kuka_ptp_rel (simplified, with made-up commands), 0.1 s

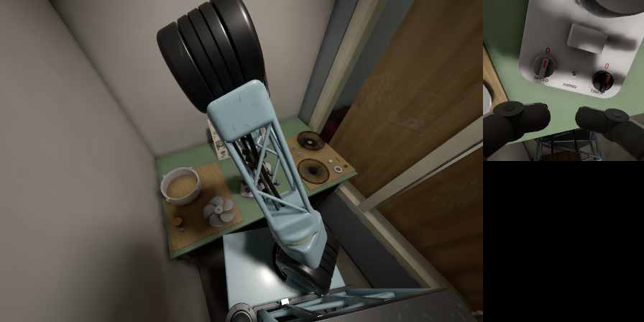R joints -47 31 -43 141 48 24 55, 457 50 927, -1 -5 -100, -4 -100 5, 23, tips 0 -25 158, 30 120 161, 0 21 160, -30 124 157. Torso joints 555. Base. Camera 15 191 1700, 61 -10 -78, -16 -99 0

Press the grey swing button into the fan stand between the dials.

PTP_REL {A1 1.26, A2 -0.87, A3 2.78, A4 0.30, A5 -2.46, A6 -1.67, A7 -6.40}
GRIP(22.2)
